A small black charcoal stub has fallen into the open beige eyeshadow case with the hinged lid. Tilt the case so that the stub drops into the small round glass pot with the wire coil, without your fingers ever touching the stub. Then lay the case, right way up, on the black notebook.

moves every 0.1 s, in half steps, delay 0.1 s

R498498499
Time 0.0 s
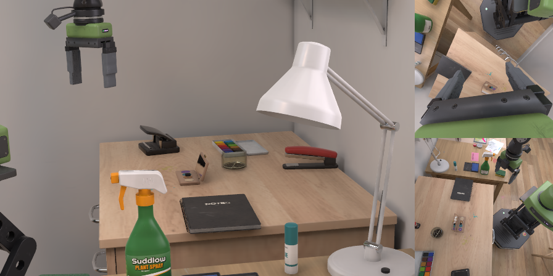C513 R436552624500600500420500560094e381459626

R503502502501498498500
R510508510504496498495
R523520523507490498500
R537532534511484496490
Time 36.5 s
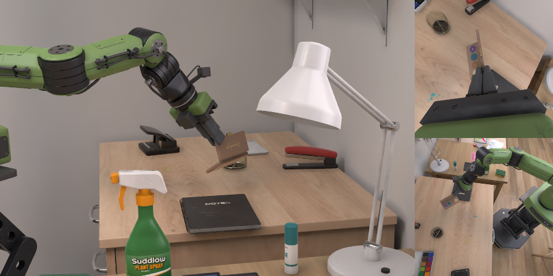C513 R504592645553579531574475437006e427539594

R487516419523524520500
R485516421523522520500
R487518419523522520500
R485518418524524518500
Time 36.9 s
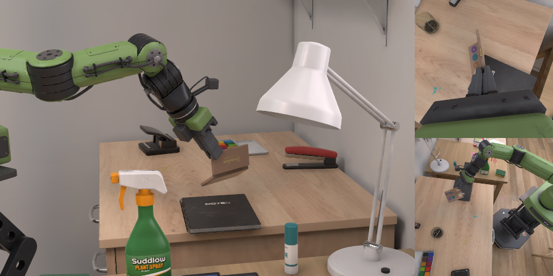C513 R502596629546582535564497423006e423541586

R485520415525524517500
R483520417526524515500
R484522422525522514500
R487522432523520513500
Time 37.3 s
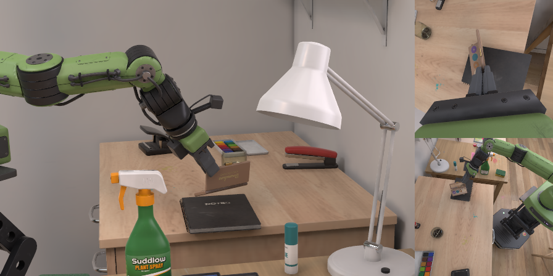C513 R500601612542580542550519415006e420542581

R489522449517514508500e509504515
R493522467511510506500e513502520
R494524485e511506516
R498518493e507506510
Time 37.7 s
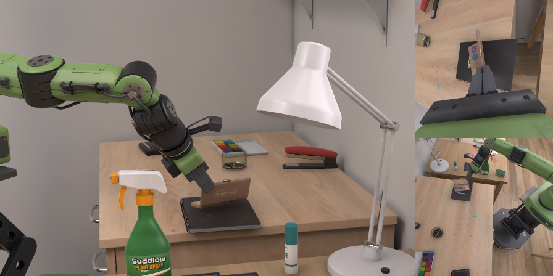C513 R498606601541577548538533414006e421543582

R497514500e502508507
R497506500
R497502500
hold
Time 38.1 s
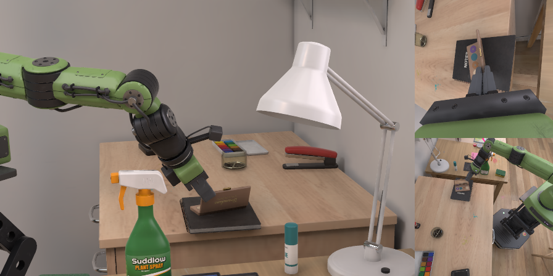C513 R497609600541577548538534414006e421544584

hold
R498498499500500500528
hold
hold
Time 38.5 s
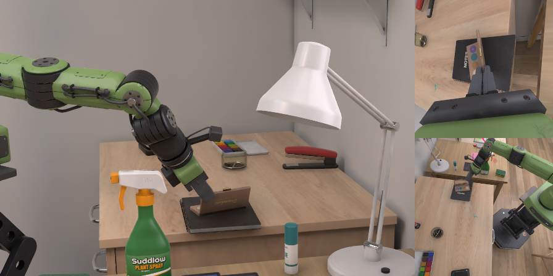C513 R497610600541577548538534414006e422544584

R499498502
hold
hold
hold
hold
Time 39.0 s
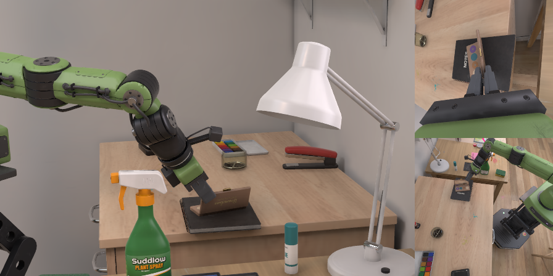C513 R497610600541577548537534414017e422544584

hold
hold
R497496500
R498490499
R498482496
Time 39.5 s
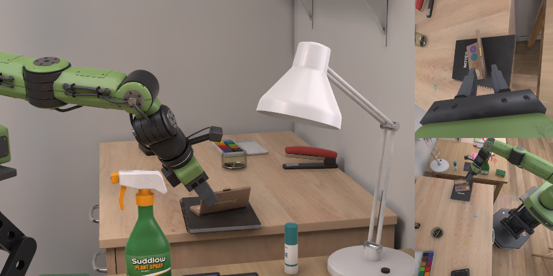C513 R497610600541577548538534414034e422544584

R498470493
R496458492501500498540
R496442495501500498540e485472476
R493430500500500500540e482464468
